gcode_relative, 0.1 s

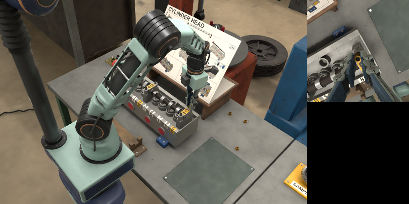R 451 -35 217, 0 0 -100, -22 -98 0, 13. Base. Camera -250 -600 1120, 46 53 -71, 75 -66 0

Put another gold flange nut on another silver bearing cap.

G91 G1 X0.0 Y0.0 Z-0.7 A0.0 B0.0 C0.0 S0.0
